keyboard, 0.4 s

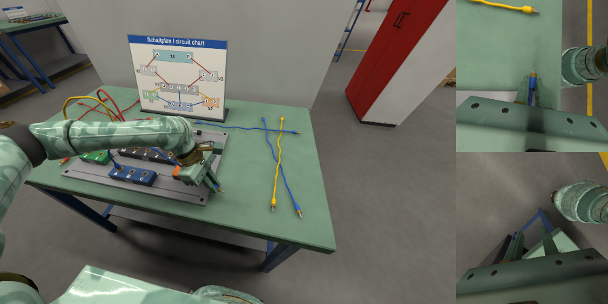R 450 319 101, -1 100 0, -71 -1 -70, 34. L -41 440 263, 44 88 -17, -38 1 -92, 13. Base. Head 12 47. Camera 496, 0 74 68, 100 0 0

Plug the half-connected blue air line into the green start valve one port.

L> a70 r36 s6 i5 e12 j8 x13
